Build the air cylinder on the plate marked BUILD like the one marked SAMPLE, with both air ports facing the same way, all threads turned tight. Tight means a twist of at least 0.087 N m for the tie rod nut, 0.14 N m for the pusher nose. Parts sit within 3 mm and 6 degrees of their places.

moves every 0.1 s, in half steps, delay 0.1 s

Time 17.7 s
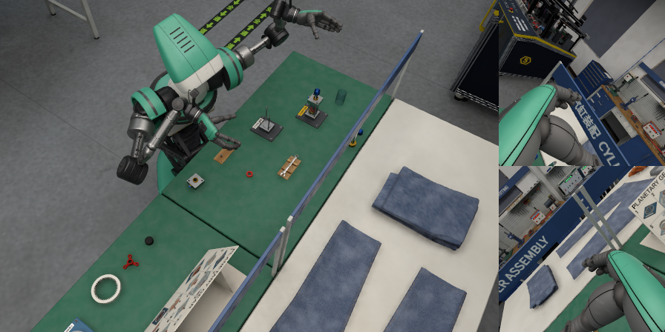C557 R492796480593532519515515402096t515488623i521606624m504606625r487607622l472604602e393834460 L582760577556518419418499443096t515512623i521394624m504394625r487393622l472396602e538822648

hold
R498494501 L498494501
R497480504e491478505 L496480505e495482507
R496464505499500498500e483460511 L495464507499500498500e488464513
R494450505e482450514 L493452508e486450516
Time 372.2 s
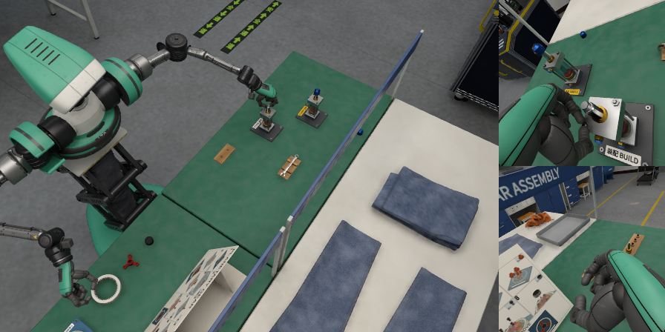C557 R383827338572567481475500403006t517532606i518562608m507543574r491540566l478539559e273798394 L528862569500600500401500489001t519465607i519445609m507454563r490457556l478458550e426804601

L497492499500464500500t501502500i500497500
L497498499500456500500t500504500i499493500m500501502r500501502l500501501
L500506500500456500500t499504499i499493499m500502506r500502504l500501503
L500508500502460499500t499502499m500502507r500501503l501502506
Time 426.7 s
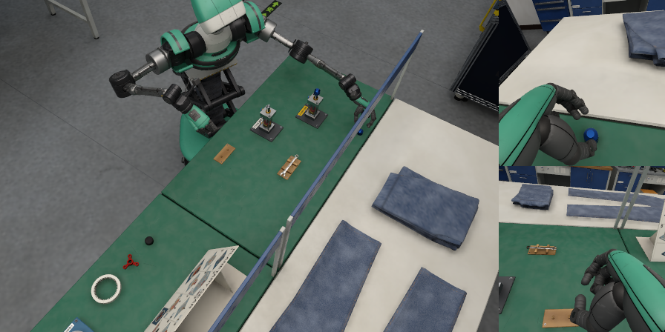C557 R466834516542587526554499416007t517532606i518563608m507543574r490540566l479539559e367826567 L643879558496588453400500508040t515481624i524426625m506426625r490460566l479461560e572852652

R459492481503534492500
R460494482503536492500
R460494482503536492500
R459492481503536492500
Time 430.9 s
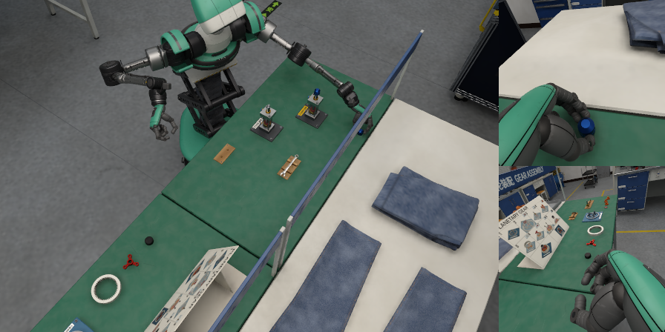C557 R428827495559567456440501420007t517532606i518563608m507543574r490540566l479539559e353828585 L643890556497588453400500508025t515473624i524435626m506433625r490460566l479461560e570855651

Lt500501500i500500499m500504500
Lm500505500
Lm500506500
Lt500495499i499503500m500501500
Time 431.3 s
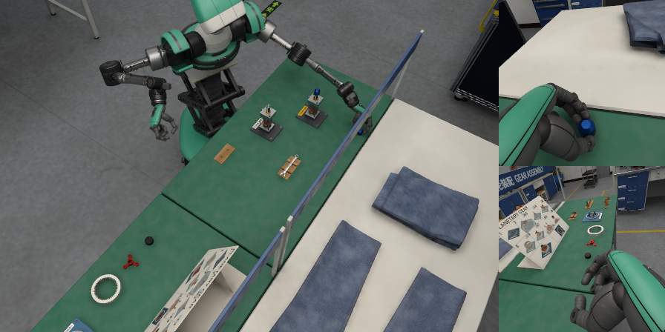C557 R428827495559567456440501420007t517532606i518563608m507543574r490540566l479539559e353828585 L643890556497588453400500508024t515475625i524436625m507437625r490460566l479461560e570855651

Lt501488498i499506500m500502499r500500498l500500498
Lt501483496i499508498m499504497r500500497
Lt501485496l501500497
Lt501485496m499506497r500500497
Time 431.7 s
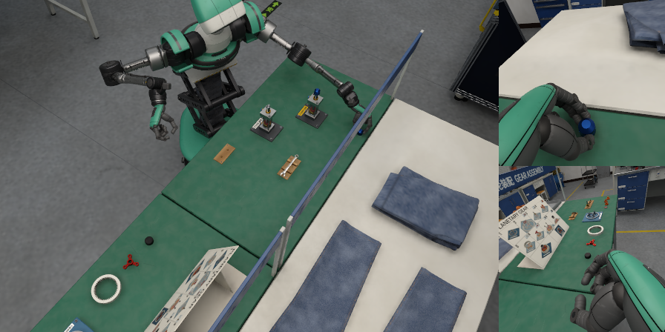C557 R428827495559567456440501420007t517532606i518563608m507543574r490540566l479539559e353828585 L643890556497588453400500508020t515472624i524437625m506438625r490460564l479461558e570855651

Lt501490498i499506499m500503499r500500497l501499497
Lt501489497i499507498r500500497
Lt501491498r500500497l500500498
Lr500500497l500500498
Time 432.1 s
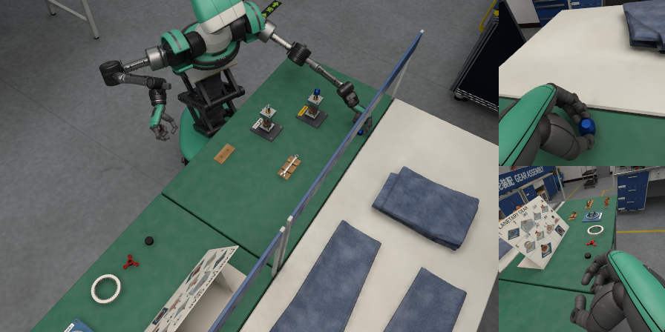C557 R428827495559567456440501420007t517532606i518563608m507543574r490540566l479539559e353828585 L643890556496588453400500508020t515472624i524437625m506438625r490460561l479460555e570855651

Ll500500498
Li498506498r500499498l500499498
hold
L500498500
L500486500r499499499l500499499
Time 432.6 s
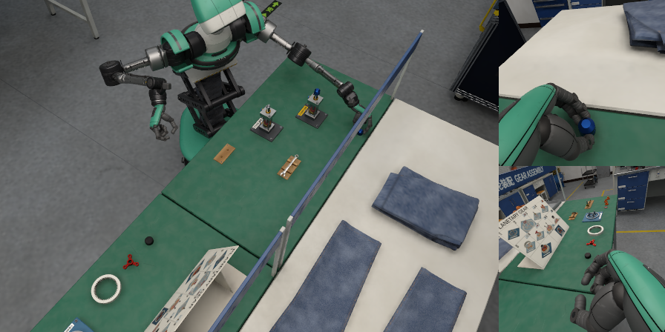C557 R428827495559567456440501420007t517532606i518563608m507543574r490540566l479539559e353828585 L643890556496588453400500508020t515472624i524436625m506438625r491459558l479459552e570855650

L498470501
L487458502
L477452503500498500500r500499499
L462442506
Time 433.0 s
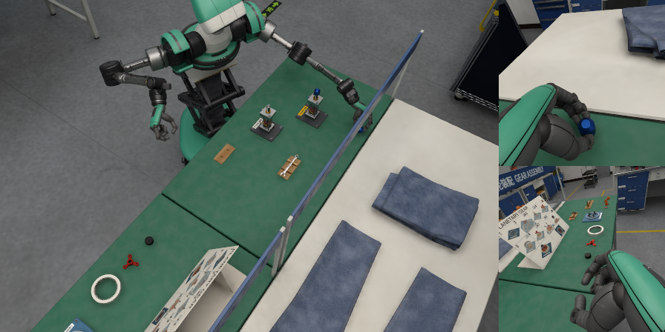C557 R428827495559567456440501420007t517532606i518563608m507543574r490540566l479539559e353828585 L641882557497588453400500507020t515472624i523436625m506438625r490458557l478458551e571855652

L450432507500498500500e514496527
L440422510t501489497i499507498r500499499
L435416508501498502500t501487497i499508498m500504499
L433414509501498502500t501486496i499509497m500505498
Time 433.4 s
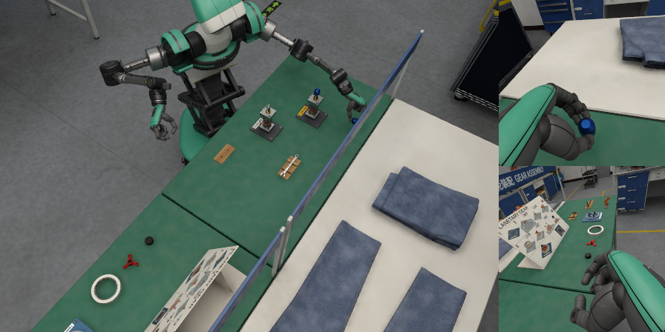C557 R428827495559567456440501420007t517532606i518563608m507543574r490540566l479539559e353828585 L630868558498588453400501506020t514472624i524437625m506437625r490457556l478458551e573854657

R500500500 L435414508500498500500t502486496
L433414509500498500500
L431418510501498502500
L420430511501498502500e504480489
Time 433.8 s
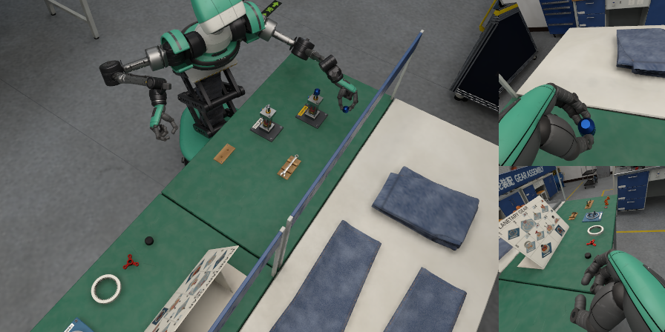C557 R428827495559567456440501420007t517532606i518563608m507543574r490540566l479539559e353828585 L616850560499588453400501503020t514472624i524437625m506438625r490457556l478458551e574852657

L410444512501496502500e500486491
L402466514e497498490
L395482515500496500500
L393498514501496502500
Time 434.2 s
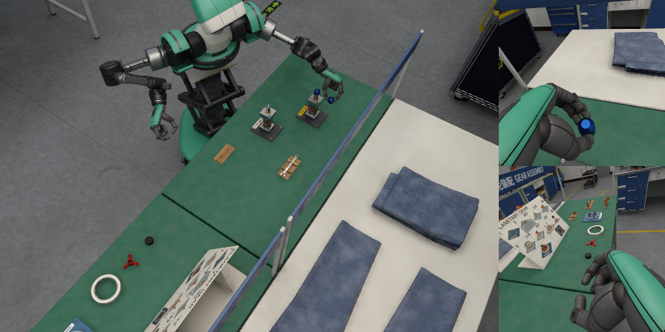C557 R428827495559567456440501420007t517532606i518563608m507543574r490540566l479539559e353828585 L596840563500588453400501500020t514472624i524437625m506438625r490457556l478458551e574849655

L393498514501496502500
L390498513e504472494
L390498513501498502500e524418512
L392498517501496502500e527388513
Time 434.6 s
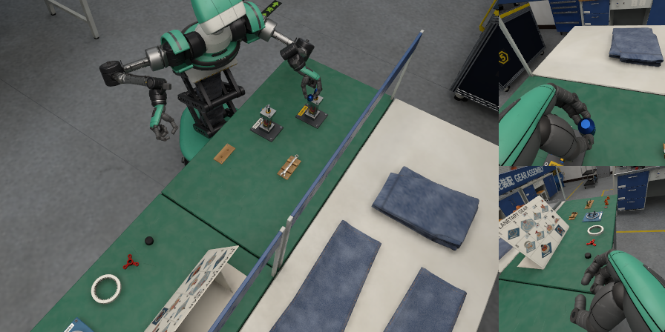C557 R428827495559567456440501420007t517532606i518563608m507543574r490540566l479539559e353828585 L570839566502588452400501497020t514472624i524437625m506438625r490457556l478458551e575844653

L393502519502496504500e512386501
L394500516504496503500e495392487
L395496515503496501500e481394476
L398496516501496502500e471406470
